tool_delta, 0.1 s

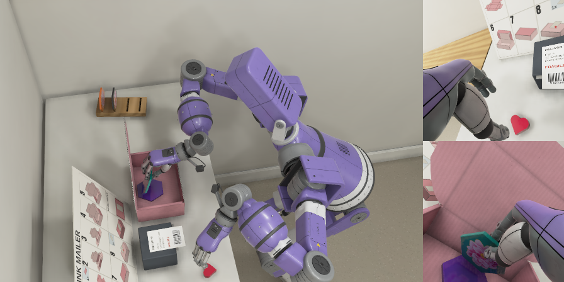R -204 1472 1089, -49 87 -9, -85 -50 -16, 0, tips 16 38 124, 21 55 126, 4 53 125, -13 50 121. L 1 1426 774, 1 100 1, 68 -2 73, 62, tips 15 -9 124, 21 -85 125, 4 -85 125, -13 -86 122. Base. Camera 1559, 1 76 65, 100 -1 0

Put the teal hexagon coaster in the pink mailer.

R499497508500500500499t500533483i499476488m501494497r501496498 L500500500500500500501t500500500i500499500m500500500r500500500
